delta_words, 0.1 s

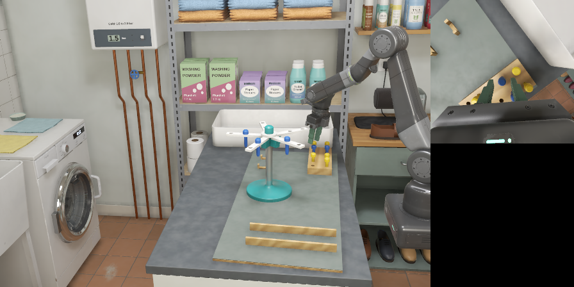R 391 719 1892, -13 98 13, 71 0 71, 37. Base. Camera 819, -1 36 93, 100 4 0

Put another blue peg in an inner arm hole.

R left 1 down 14 near 1 B500500500
